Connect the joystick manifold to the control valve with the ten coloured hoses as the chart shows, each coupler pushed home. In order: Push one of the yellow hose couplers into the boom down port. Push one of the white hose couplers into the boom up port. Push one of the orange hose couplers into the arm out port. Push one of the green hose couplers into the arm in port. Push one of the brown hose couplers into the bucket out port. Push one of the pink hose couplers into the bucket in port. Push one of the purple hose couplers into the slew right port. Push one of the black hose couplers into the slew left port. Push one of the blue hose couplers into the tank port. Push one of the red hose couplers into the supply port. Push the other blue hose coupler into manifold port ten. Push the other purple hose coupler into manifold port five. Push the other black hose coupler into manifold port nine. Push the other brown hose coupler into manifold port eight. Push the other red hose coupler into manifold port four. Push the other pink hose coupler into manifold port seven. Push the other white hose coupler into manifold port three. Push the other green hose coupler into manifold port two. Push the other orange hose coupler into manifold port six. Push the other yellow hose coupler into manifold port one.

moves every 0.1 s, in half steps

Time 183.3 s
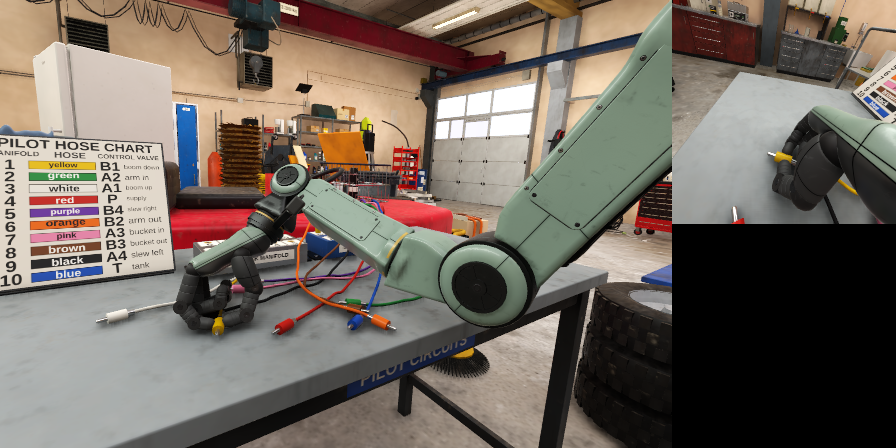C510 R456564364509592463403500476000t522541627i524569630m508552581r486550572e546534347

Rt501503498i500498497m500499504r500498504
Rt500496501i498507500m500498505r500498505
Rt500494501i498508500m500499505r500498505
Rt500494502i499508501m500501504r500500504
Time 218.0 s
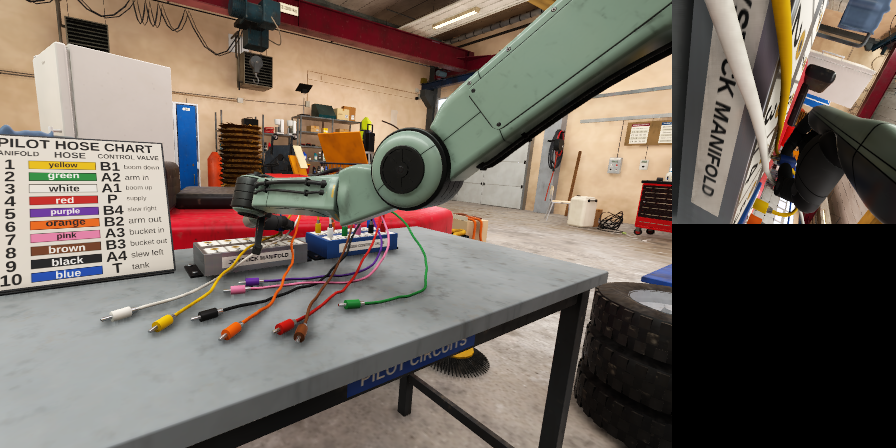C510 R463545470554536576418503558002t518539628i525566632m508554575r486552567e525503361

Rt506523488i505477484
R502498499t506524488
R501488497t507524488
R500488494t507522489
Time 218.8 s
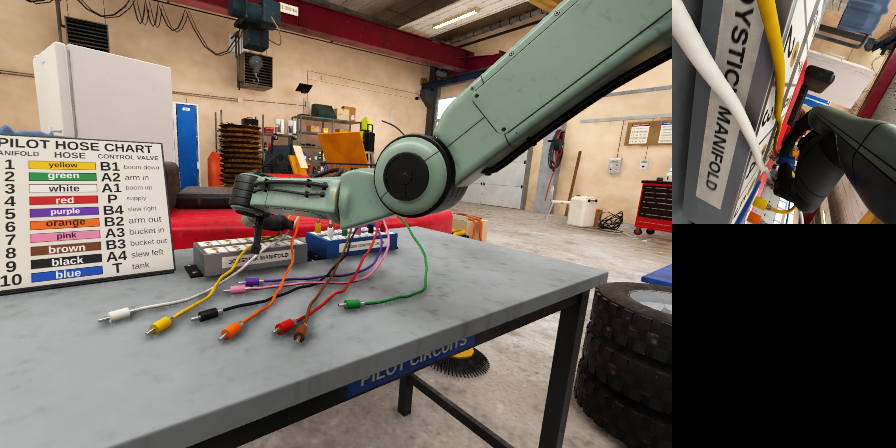C510 R463544468554536576418503557002t519539628i531565633m508554574r486552566e526505359

R500512500i500487492m500500501r500500501
Rt505513495
Rt505515493i495487491m500500501
Rt506513495
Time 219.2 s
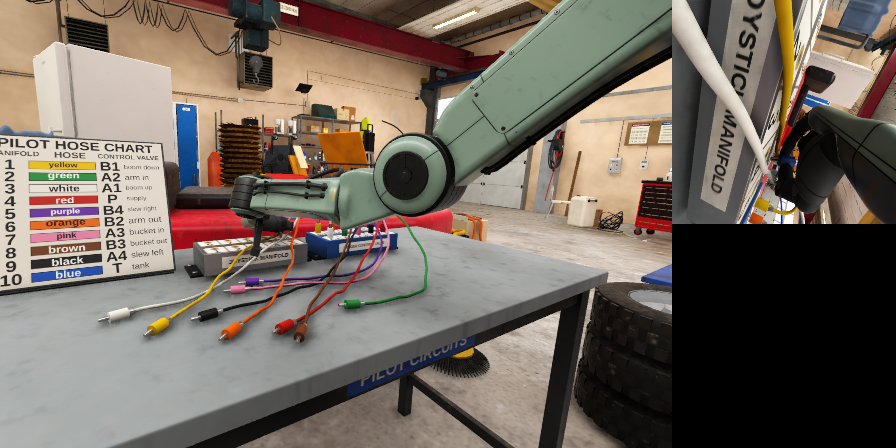C510 R462545468554537576418503557002t517539628i525565632m508554575r486552567e526504359

R501504502t506516494i502484490
Rt507518492i504482488
Rt507521491i504480487
Rt508523489i505478485
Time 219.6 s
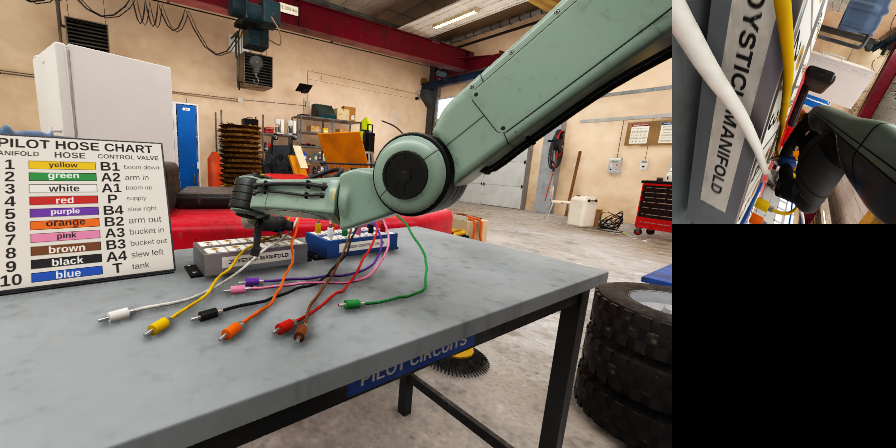C510 R462545468554537576418503557002t517539628i525565632m508555575r486552567e526504359

R501496502t508524488i505477484
R503488501
R499486498t508522490i505479486
R497492493t507518493i504483489m500500499r500500499
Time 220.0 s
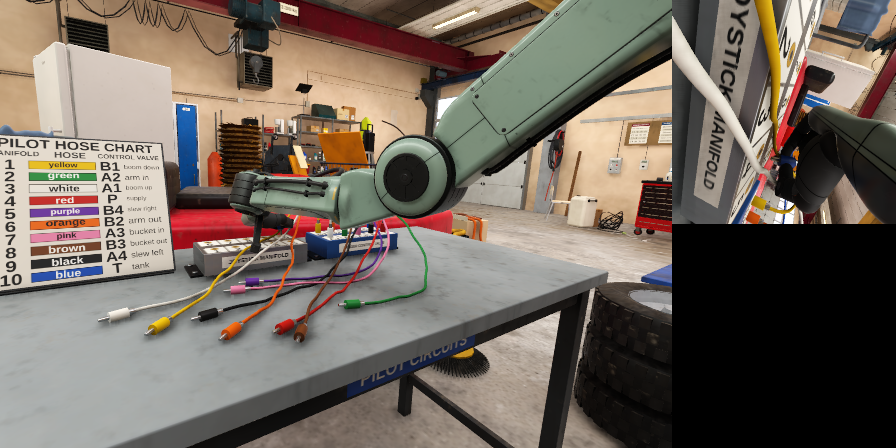C510 R462543468554537575418503557002t517539628i525565632m508555575r486552567e526505359

R497502493t506513495i503486492
R498508496i503487492
R498512501t506513495
R500512500i503487492m500500501r500500501
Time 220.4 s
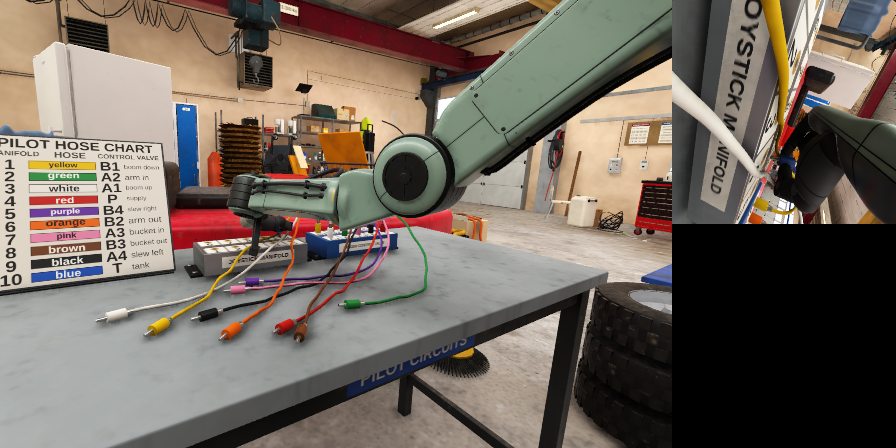C510 R462545467555536576418503558003t518538629i524565632m508554574r486552566e525505359

R500508500
Rt505515494i503485491
Rt506517493i504483489
Rt506519491i504481487
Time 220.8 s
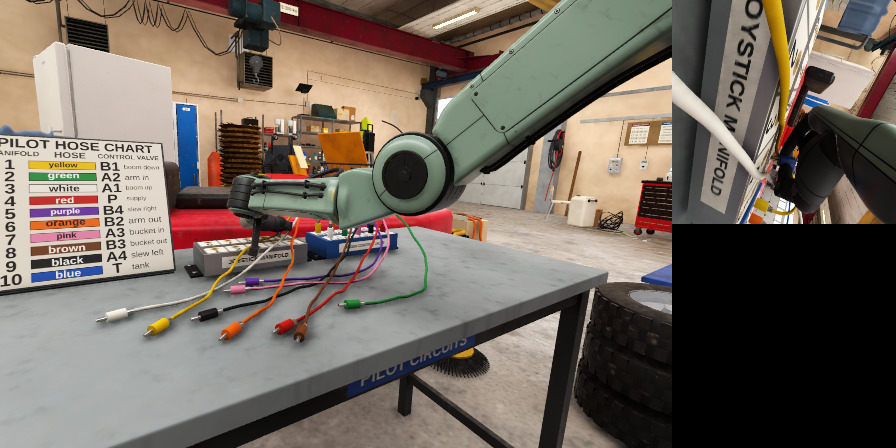C510 R462545467554536576418503557003t518538628i525565632m508555575r486552567e525504359

Rt506522490i504479486
Rt507524488i505477484
R502506499i505477483
R502502499t508524488
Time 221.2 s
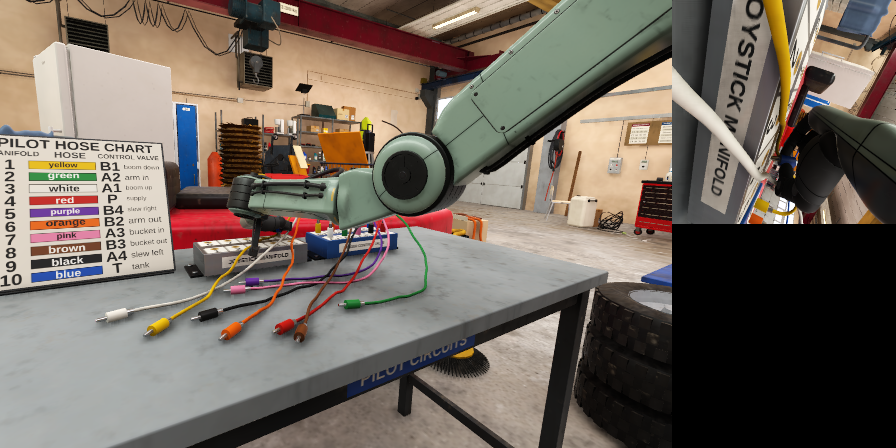C510 R462545467554537576418503557002t517539628i525565632m508555575r486552567e525504359

R502492499
R503486503
R504490509t507521490i504479486
R505500513t506517493i503483489m500500499r500500499
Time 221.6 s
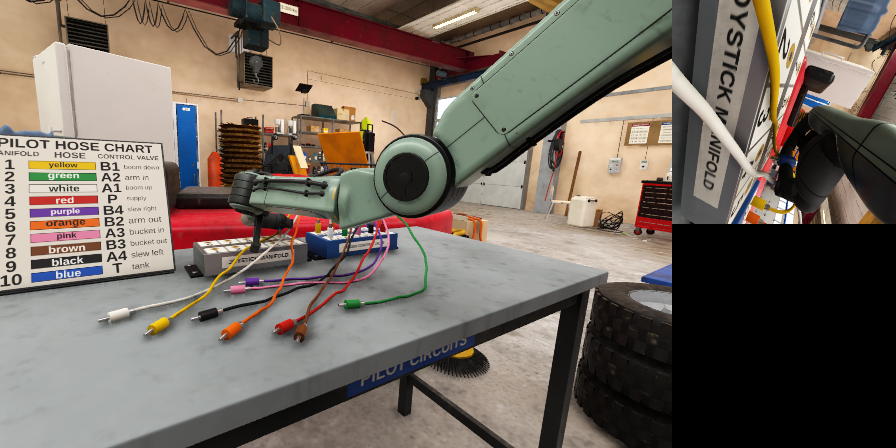C510 R462543468554536576418503557002t518539628i525565632m508555575r486552567e526505359

R502506510t505512495i502487492
R500510504
R500510500m500500501
R502510499
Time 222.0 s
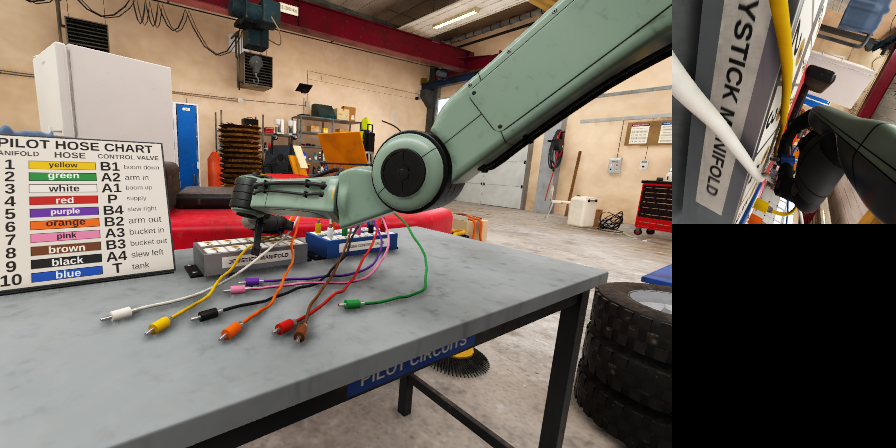C510 R462545469554536576418503558001t518539628i530565632m508554575r486552566e525504360

Rt505513495i497487491r500500501
Rt506515494i498485490
Rt506517493i497483489
Rt507519491i499481487
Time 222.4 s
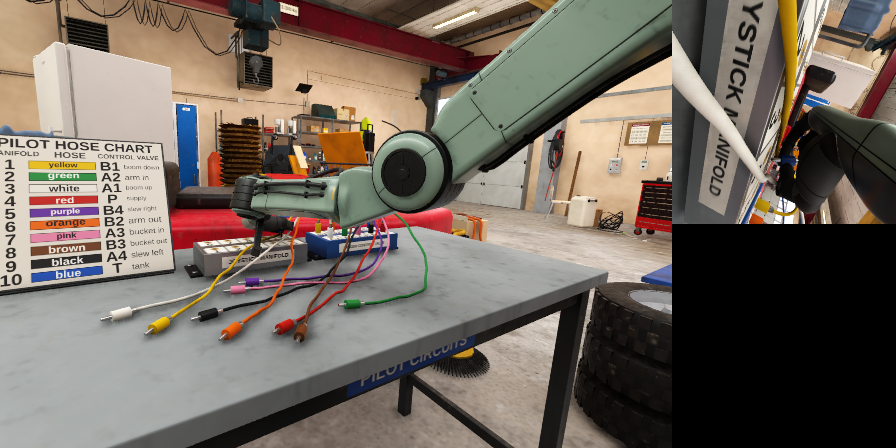C510 R463545469554536576418503558001t516539628i526565632m508555575r486552567e525504360

Rt508521490i503478485
Rt508523488i504477483
hold
R498506501
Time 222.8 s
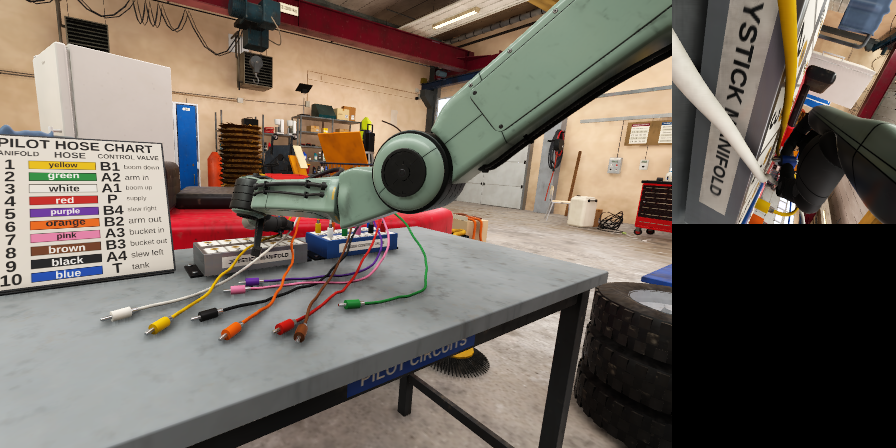C510 R463546469554537576418503557001t516540627i525565632m508555575r486552567e525504360

R498508501
R498510501
R500512500
R500512500
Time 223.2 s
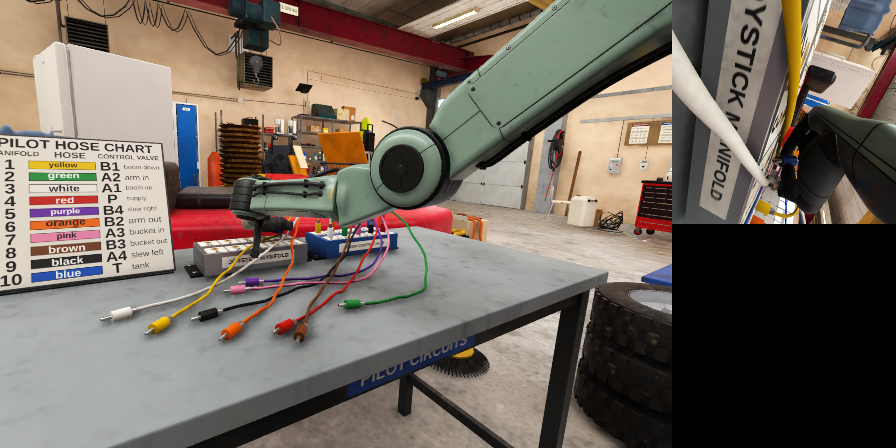C510 R462546469554536576418503558001t514540627i525565632m508555575r486552567e524503360

hold
hold
hold
R504516498507500506500
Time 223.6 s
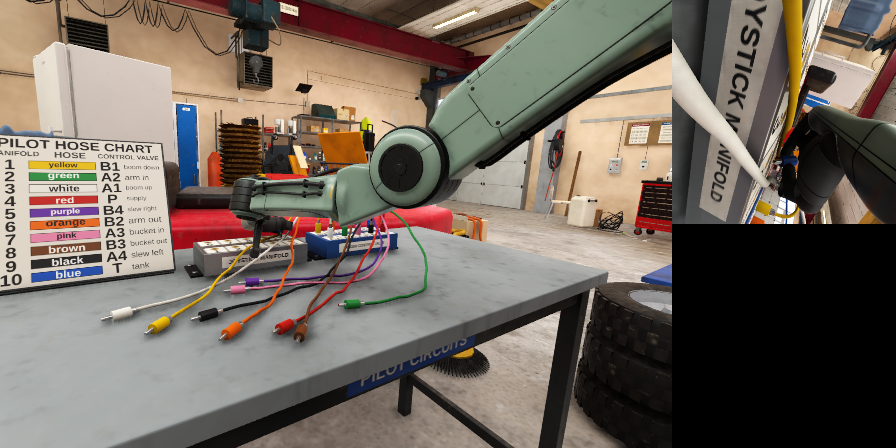C510 R462546469554536576418502558000t513540627i525565632m508555575r486552567e524502361

R504522500511500515500t511523489i505476483
R506524498510500513500t512523489
R507526497508500508500
R506530498504500505500
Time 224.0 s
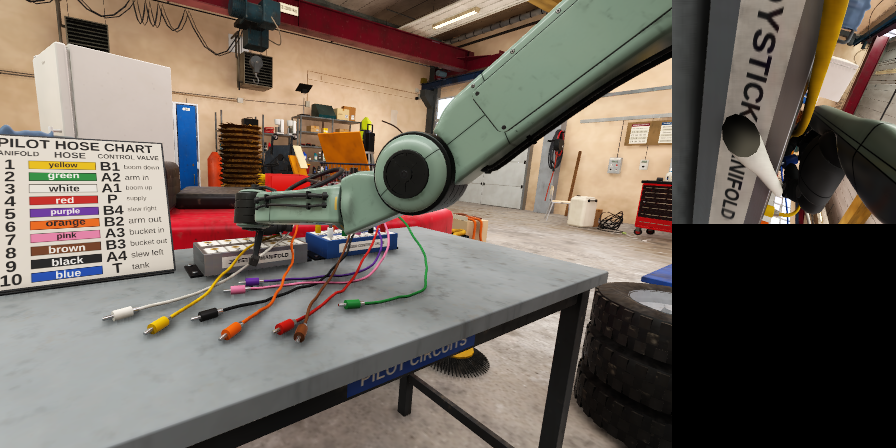C510 R462547470551536578419490557000t510542626i525565632m508555575r486552567e526504360

R508532499503500503500
R507534497501498502500
R507536497500498500500
hold
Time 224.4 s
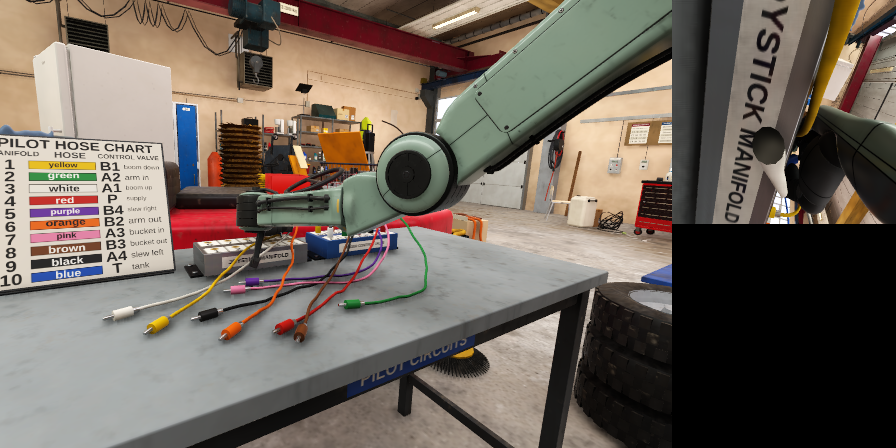C510 R462547470550536579419488557000t510542625i525564631m508555575r486552567e526504360

hold
hold
R508530499498500494500
R506522500494500492500
R506512500492502486500
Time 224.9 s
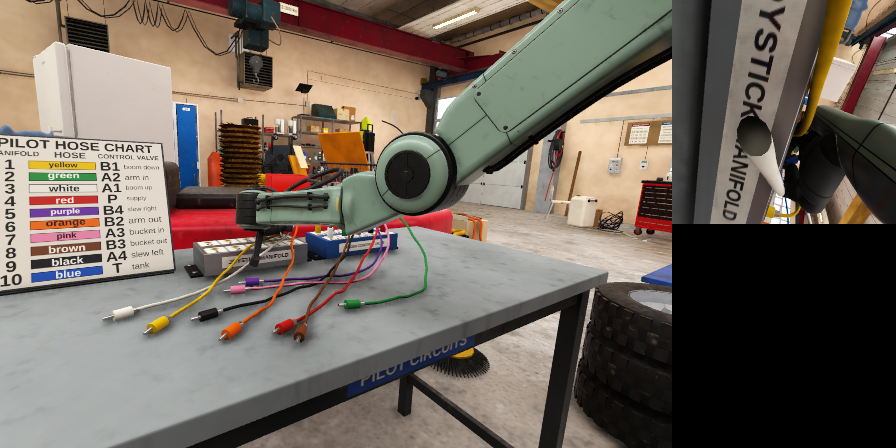C510 R462547470551536578418491557000t510542625i525564631m508555575r486552567e526504360

R504500500491500484500
R503494501493500488500
R503488501494500492500
R502490499t513522491i505477484
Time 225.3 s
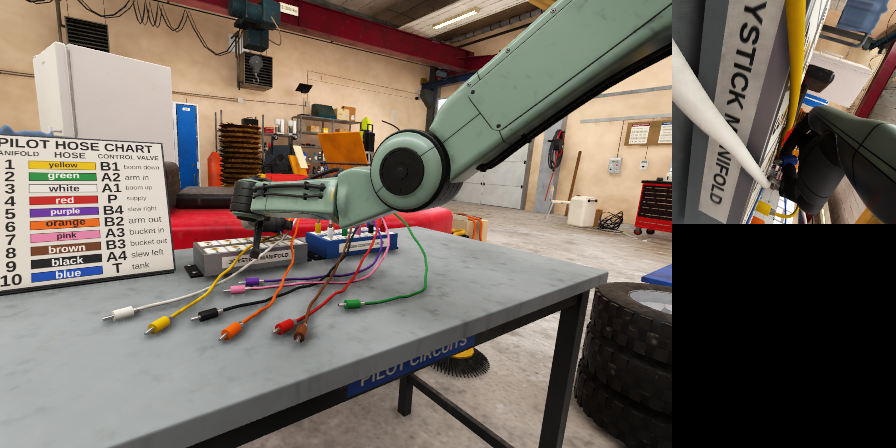C510 R462546470554537576418502558000t513541627i525565632m508555575r486552567e525503360

R500496500499500498500t511518493i504480487m500500499r500500499
R500502500t510514495i503484490
Rt509513496i503486492
hold
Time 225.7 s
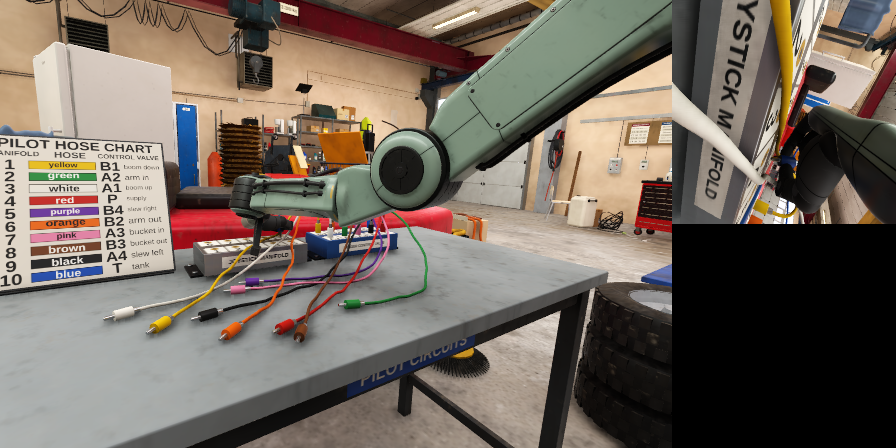C510 R462545470555536576418503558002t517538629i525565633m508555574r486552566e525503360

Rm500500501r500500501
Rt506517493i503484490
Rt506520491i504481487
R501506502t507522489i505479485
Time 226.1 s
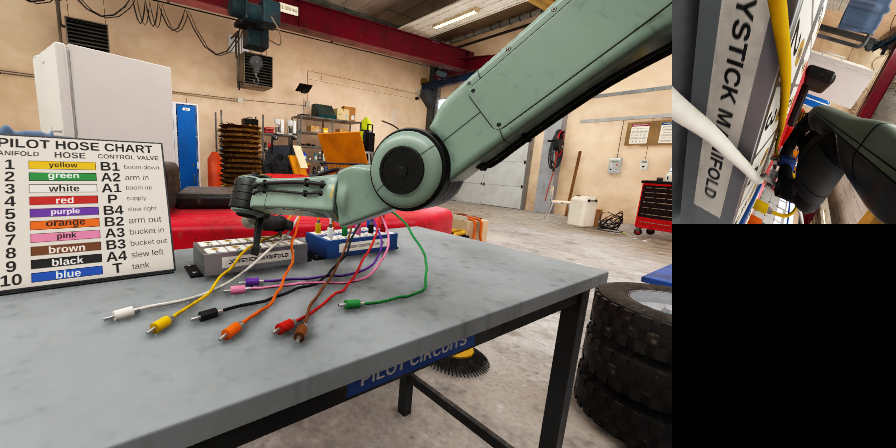C510 R462545470555536576418503558002t517538629i526565633m508555575r486552567e525503360

R500508500t507524488i504477483
R502510499t508526487i505476482
R502510499t509526487
hold
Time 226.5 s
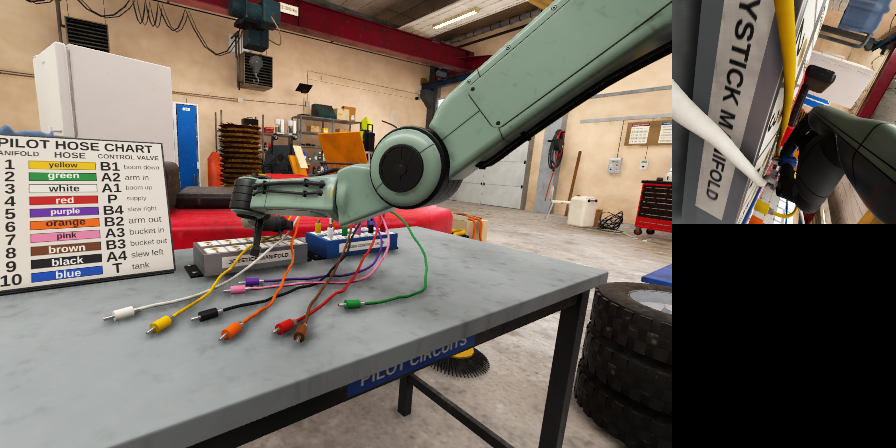C510 R462546470554536576418503558001t516539628i525565632m508555575r486552567e524502361

hold
R502504499
R502496499t509524488
R499480498i505477483
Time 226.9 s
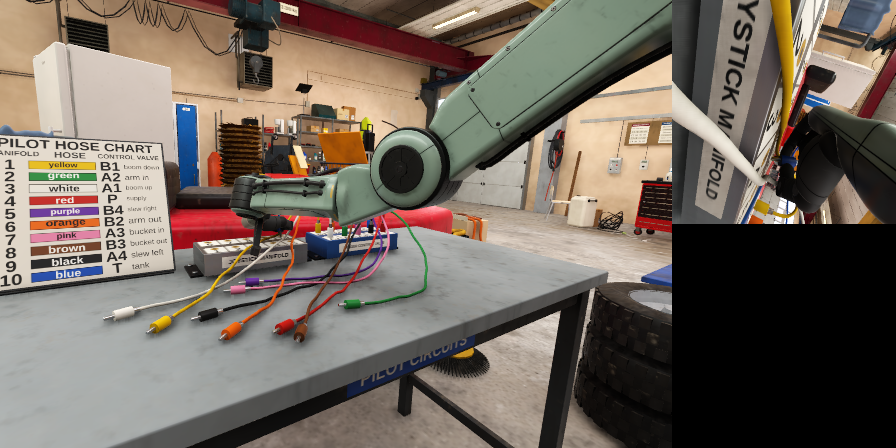C510 R462545470555537575418503558002t516539628i525565632m508555575r486552567e525503360

R496460495t508522490i504479485
R484448494498500501500t508518492i504482488m500500499r500500499
R473448492493500503500t507513495i502486491m500500498r500500498
R456458494486498508500t507515494i503485490m500500499r500500499
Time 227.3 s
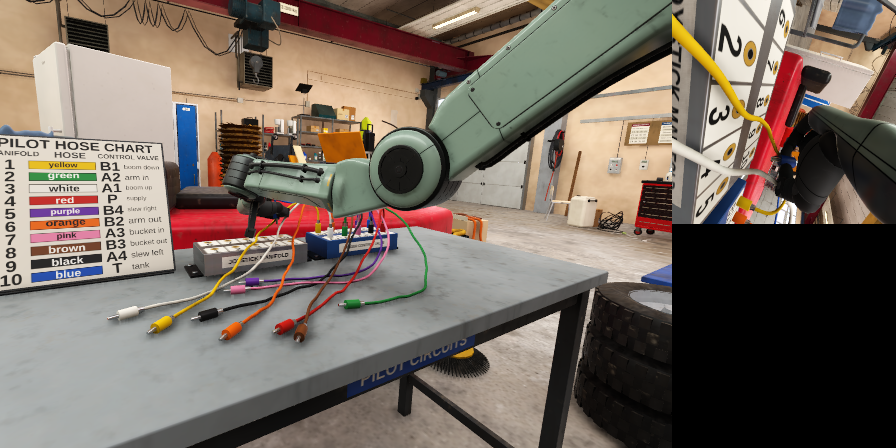C510 R459535468554539575418504557002t517539628i526565633m508555574r486552566e524502360

R449474491479498513500t506513495i502487492
R460488478474498515500t506515494i501485490m500500501r500500501
R478502459471498519500t506517493i504483489
R501506445473498518500t505519492i504481488
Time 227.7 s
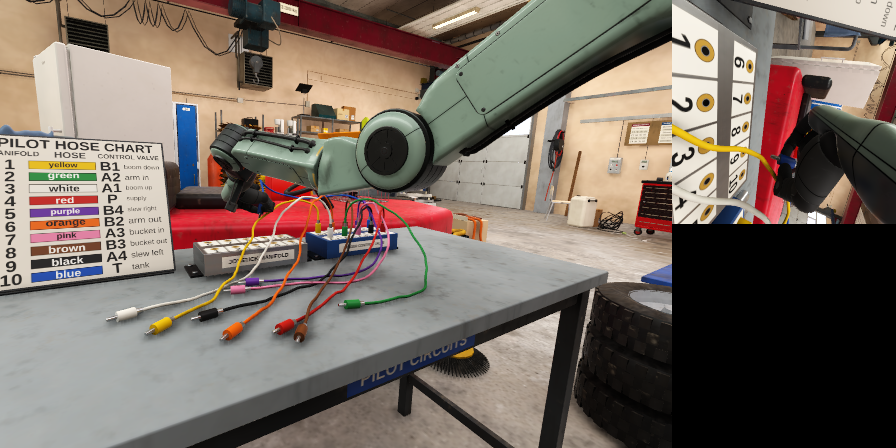C510 R450533463547558566417505555003t519538629i525566633m508555575r486552567e520498361

R518506440476498515500t505521490i504480486
R527508436476498515500t506523489i505478485m500500501
R531508428474500515500
R536510420469500515500
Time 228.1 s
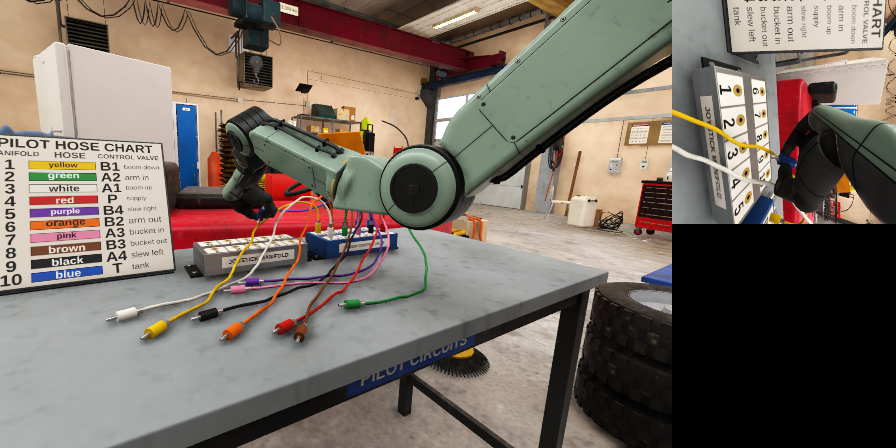C510 R454535447538575555415505552002t518539629i525565632m508555576r486552567e529509355

R537512413468498518500
R541514411468498518500
R546516413466500517500
R549516416466500517500
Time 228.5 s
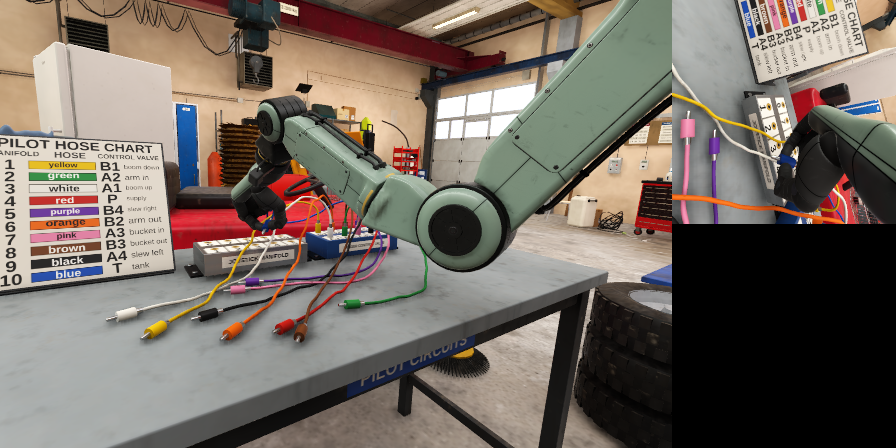C510 R462539427525590536413504549002t518539629i525565632m508555576r486552567e540520349

R556520422466500517500
R563522428466500517500
R566524431467500518500
R569526432467498518500
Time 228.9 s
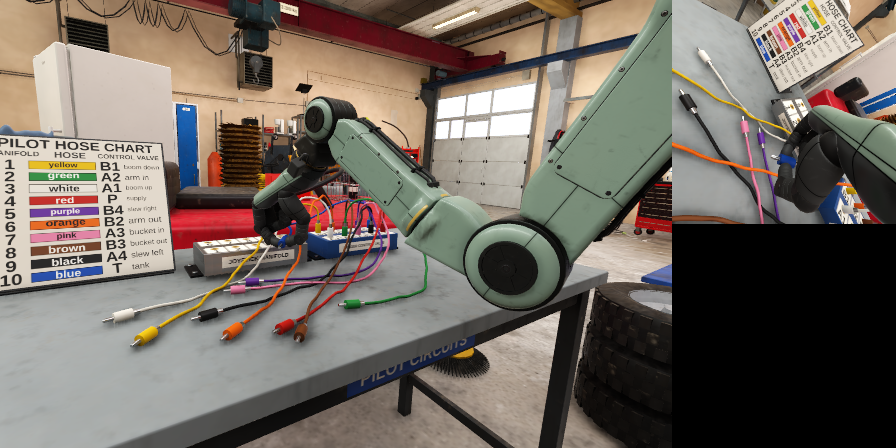C510 R475544409511599513412503547002t518539629i525565632m508555576r486552567e554528343

R570526434466498517500
R570526434466498517500
R570526434466500517500
R569528432466500517500
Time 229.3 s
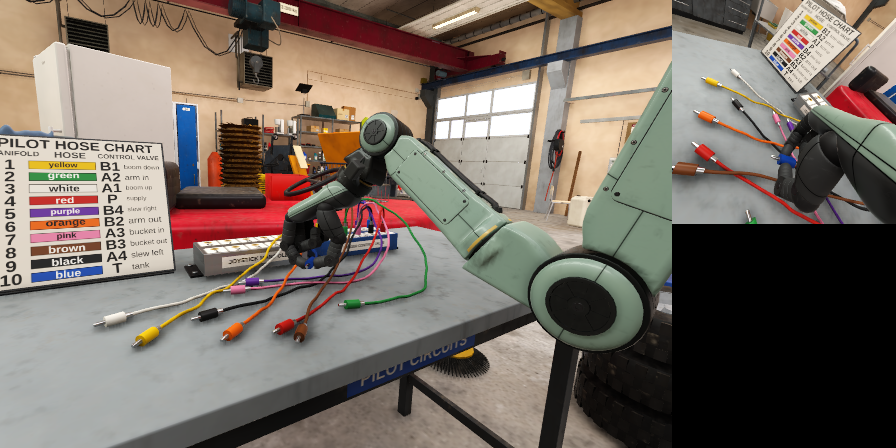C510 R489549393497599489410502544002t518539629i525565632m508555576r486552567e570534334

R564530436468498516500
R559530440471498514500
R547534452477500512500
R534536466483500507500
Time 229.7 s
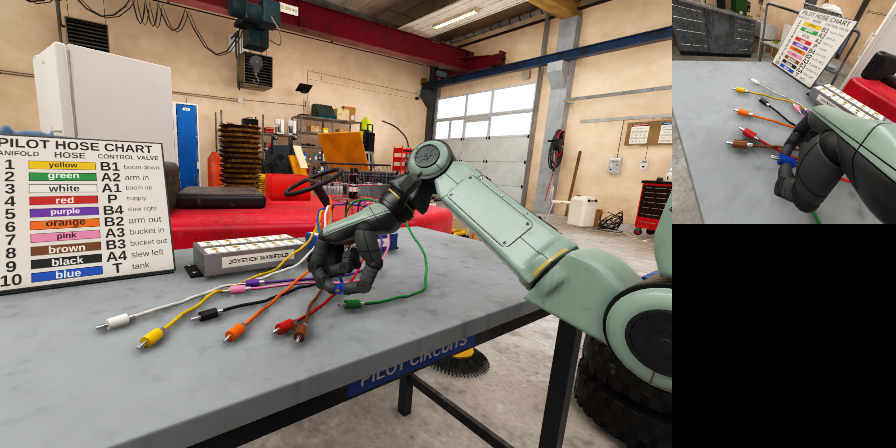C510 R501555379485594469410500543002t518539629i525565632m508555576r486552567e582537322

R518538481491498504500
R508536492
R502526499497500499500t507520491i505480487
R500518500t507522490i505478485
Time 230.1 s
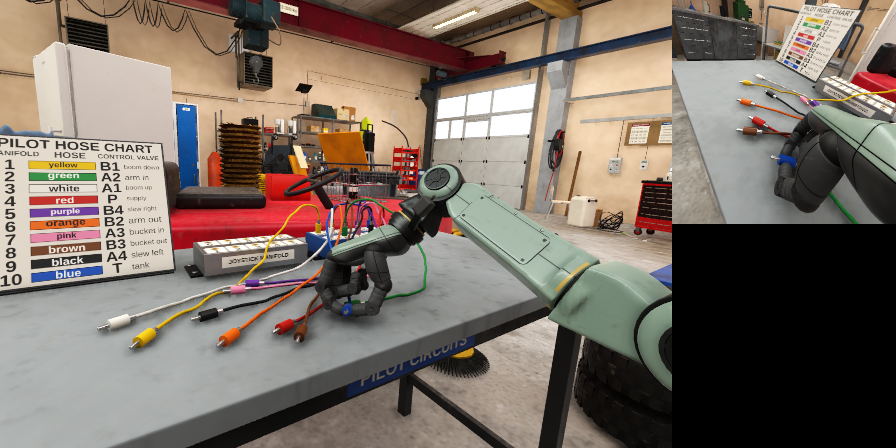C510 R503562376484592465409500542002t518539629i524565632m508555576r486552567e585537318

Rt506520491i504480487
Rt506522489i505478485
hold
hold
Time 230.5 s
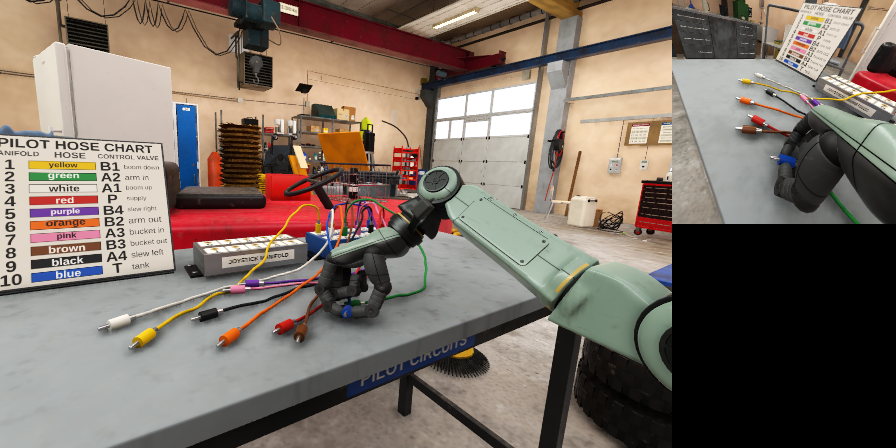C510 R503563376484592465409500542002t518539628i525565632m508555576r486552567e585537318

hold
hold
hold
hold
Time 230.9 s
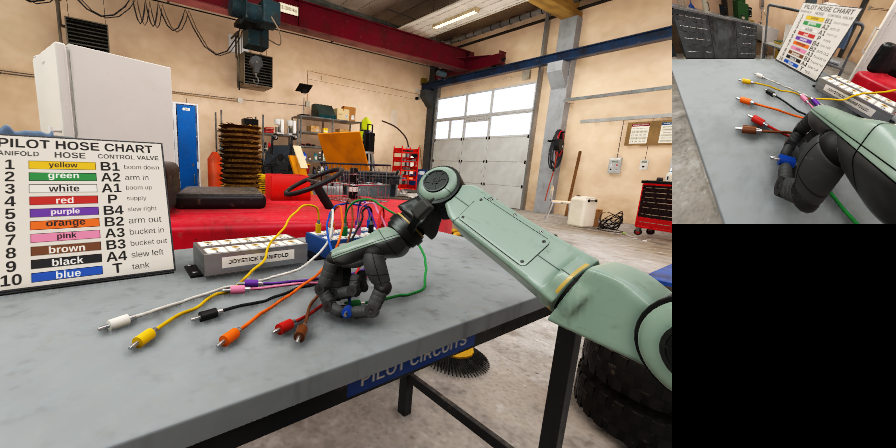C510 R503563376484592465409500542002t518539628i525565632m508555576r486552567e585537318

hold
hold
hold
hold
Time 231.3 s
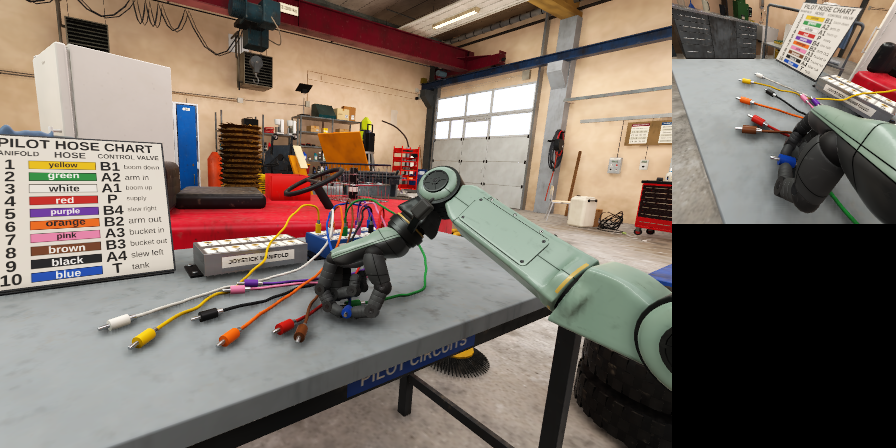C510 R503563376484592465409500542002t518539628i525565632m508555576r486552567e585537318

hold
hold
hold
hold
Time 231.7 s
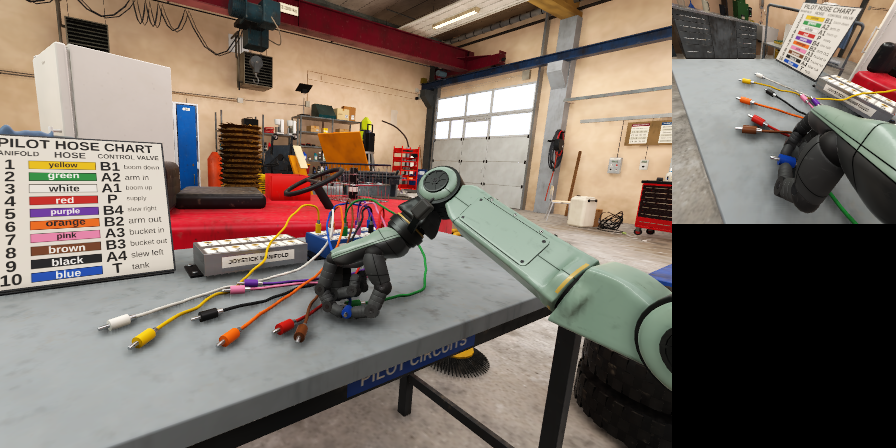C510 R503563376484592465409500542002t518539628i525565632m508555576r486552567e585537318

hold
hold
hold
hold
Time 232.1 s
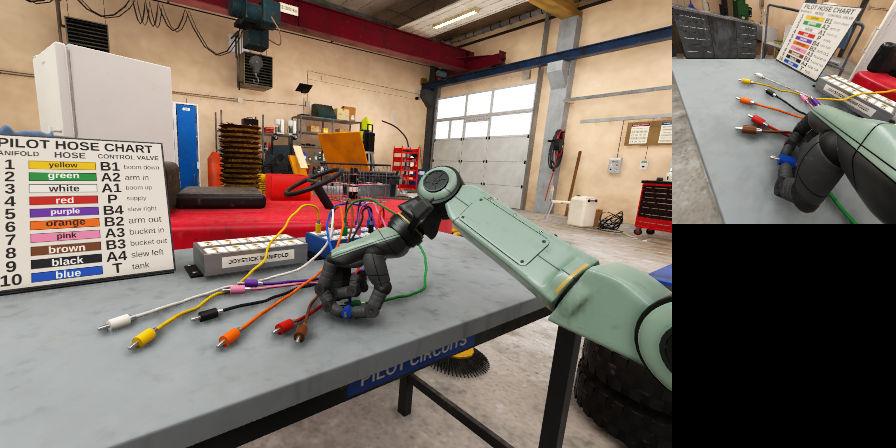C510 R503563376484592465409500542002t518539628i525565632m508555576r486552567e585537318

hold
hold
hold
hold
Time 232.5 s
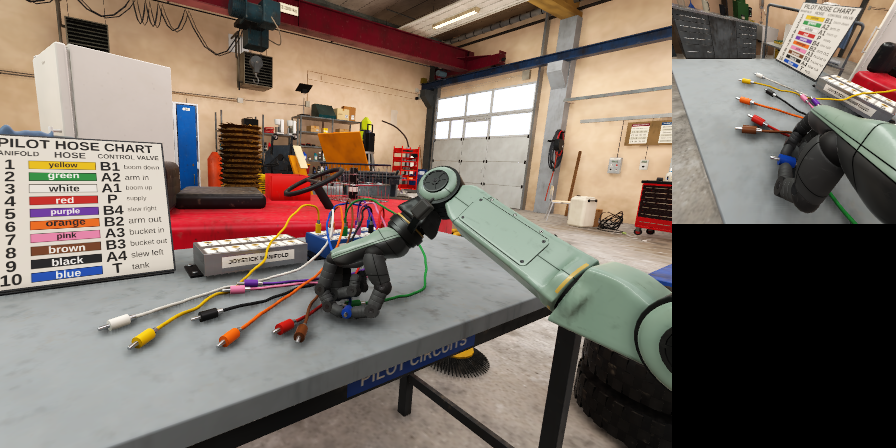C510 R503563376484592465409500542002t518539628i525565632m508555576r486552567e585537318

hold
hold
hold
hold
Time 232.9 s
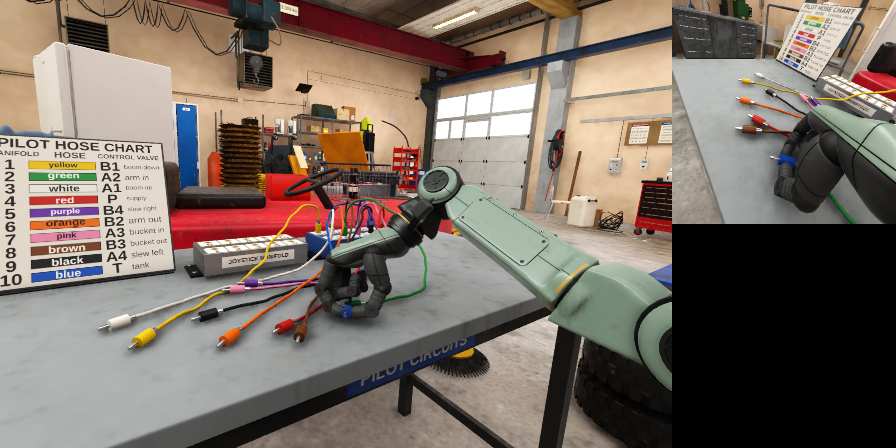C510 R503563376484592465409500542002t518539628i525565632m508555576r486552567e585537318

hold
hold
hold
hold
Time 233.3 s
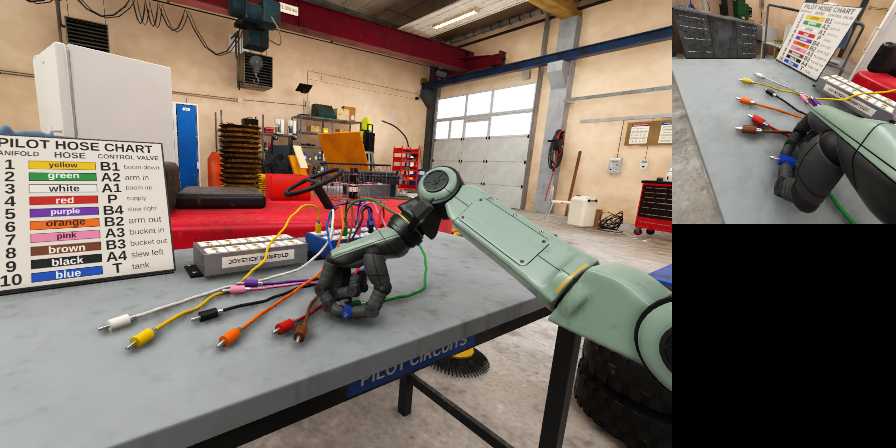C510 R503563376484592465409500542002t518539628i525565632m508555576r486552567e585537318

hold
hold
hold
hold
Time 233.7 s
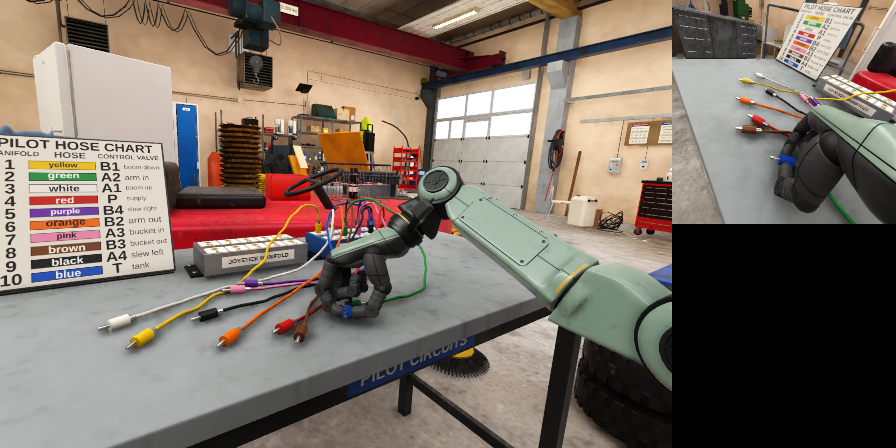C510 R503563376484592465409500542002t518539628i525565632m508555576r486552567e585537318

hold
R500506500t506521490i504480486m500499501r500499501
R502508499t505513495i502490492m500498505r500498505
Rt504502499i499505497m500498509r500497508
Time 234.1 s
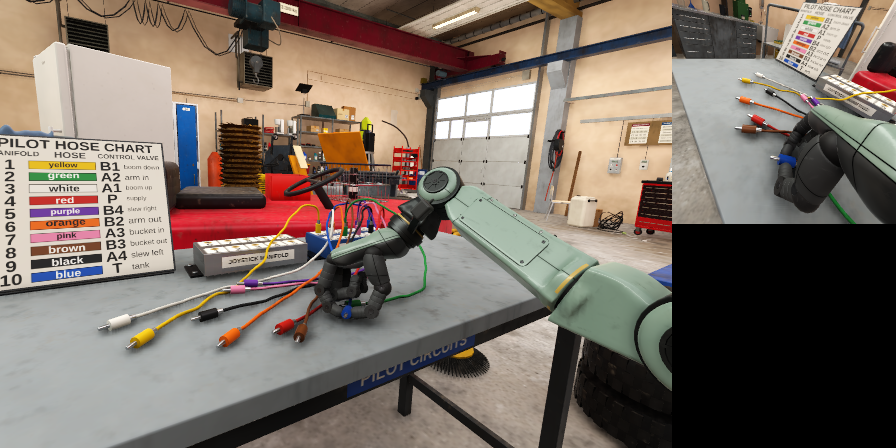C510 R503563377484592465409500542002t518539628i525566632m508553577r486551568e585537318

Rt504496501i499512498m500500507r500496509
Ri499511499m500500504r500498509
Rt502495501i499509500m500500503r500500509
R499504498t501498500i500502500m500500504r500501508
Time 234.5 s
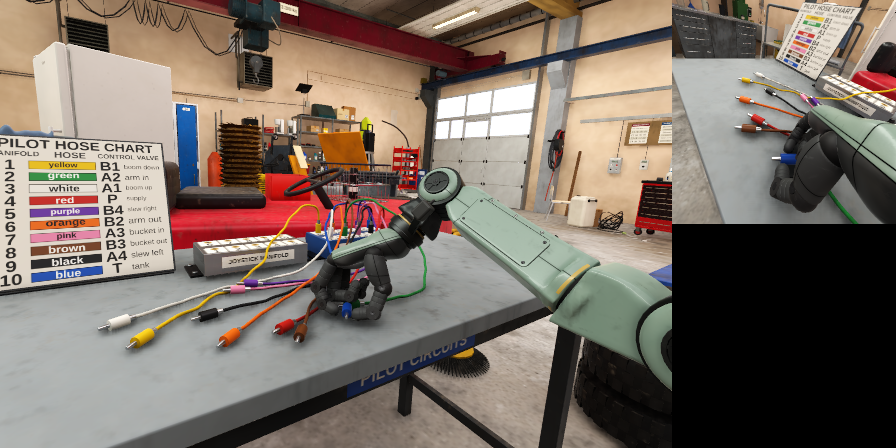C510 R504564377484592465409500542011t522535629i523578630m508552585r486548579e585537318

Rm500500504
Rt499501500i500498500m500500505r500501503
Rm500500505
Rr500501500
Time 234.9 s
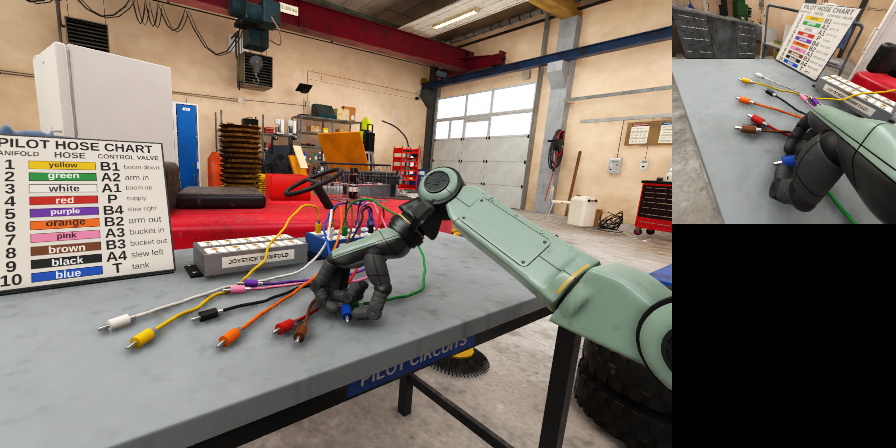C510 R503563377484592465409500542011t522535629i523578630m508552590r486548583e585537318

hold
Rm499501502r500501499
hold
Rr501500499
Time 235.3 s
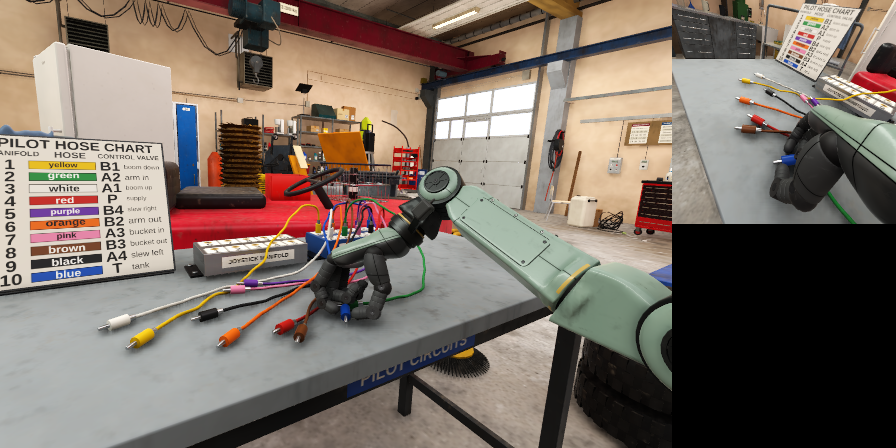C510 R503563377484592466409500542011t522535629i523578630m508552591r486549582e585537318

Rm500500501r501499499
R499506498r500499498
R499498498
R501488502497498499500m500501500
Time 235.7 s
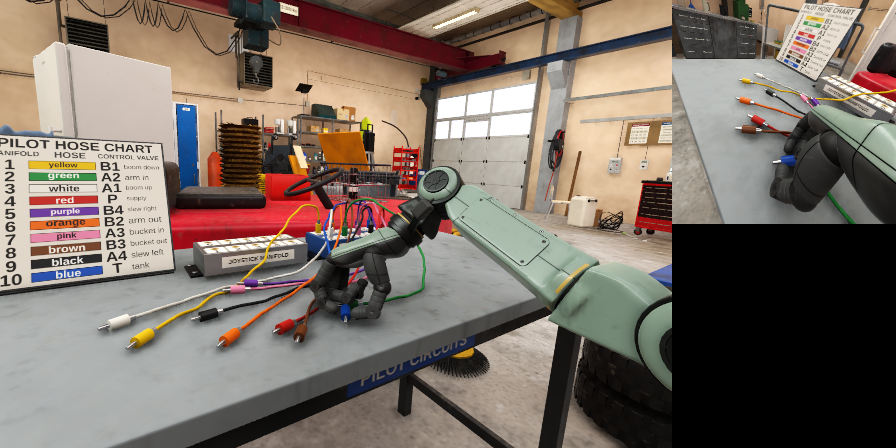C510 R503563376484592465409500542011t522535629i523578630m508552591r487549580e585537318

R502472514498488501500m500500499
R500458530498474501500
R500456546500462500500
R501460554499456498500m500500499
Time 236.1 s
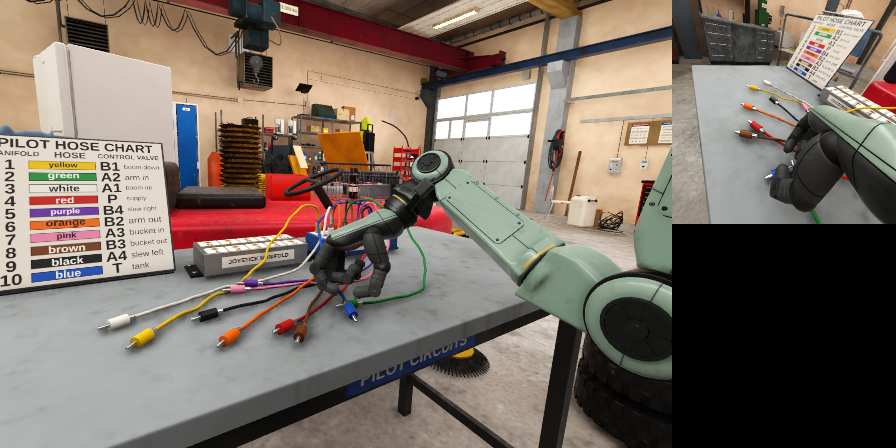C510 R504555382490592463403500525011t522535629i523578630m508552590r487548580e578536331

R500470546499462498500
R501480532500474500500
R502490514500486500500
hold
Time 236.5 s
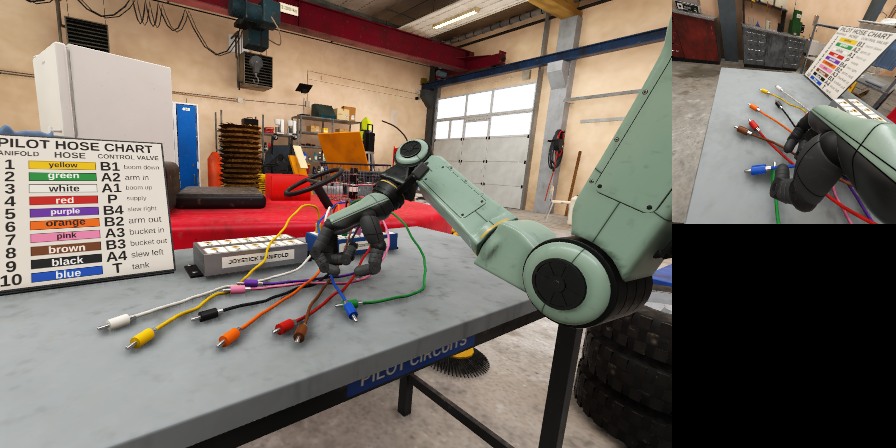C510 R504551389499592461400500503011t522535629i523578630m508553590r487548580e572532344

hold
hold
R500506494504492500500
R500512485510482502500
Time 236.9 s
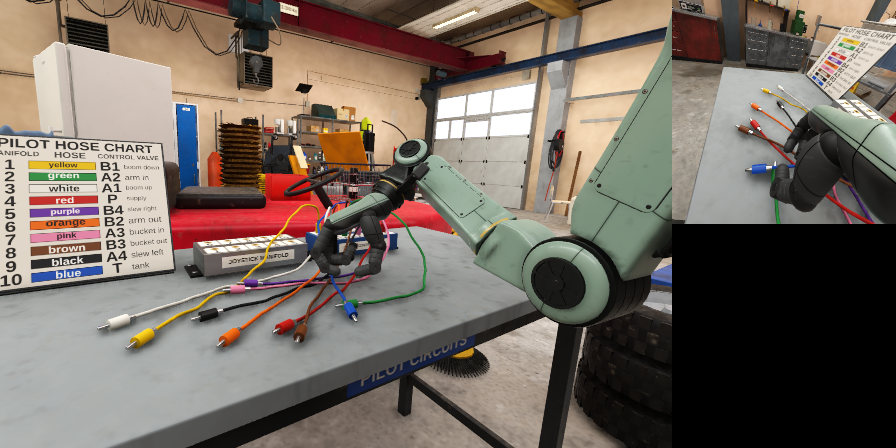C510 R504551389500593463400500501011t522535629i523578630m508553590r487548580e572532344

R502522473517470504500
R502530464523460503500
R503532466523462503500
R502532473518470501500
